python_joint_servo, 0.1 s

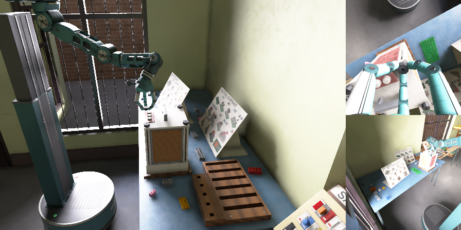R joints 14 57 36 -36 -114 -65, 579 -189 1056, -1 0 -100, 75 67 -1, 22, tips 0 -20 151, 16 9 151, -16 9 152. Torso joints 828. Base. Camera 740 -1306 1565, -2 90 -44, 100 2 -1
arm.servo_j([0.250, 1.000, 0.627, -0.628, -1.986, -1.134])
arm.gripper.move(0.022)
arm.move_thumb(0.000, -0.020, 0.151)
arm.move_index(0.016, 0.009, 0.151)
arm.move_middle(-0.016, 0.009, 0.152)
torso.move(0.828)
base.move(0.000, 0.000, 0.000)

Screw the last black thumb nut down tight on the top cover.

arm.servo_j([0.252, 0.981, 0.674, -0.638, -1.982, -1.186])
arm.move_thumb(0.000, -0.021, 0.151)
arm.move_index(0.017, 0.009, 0.151)
arm.move_middle(-0.017, 0.009, 0.152)
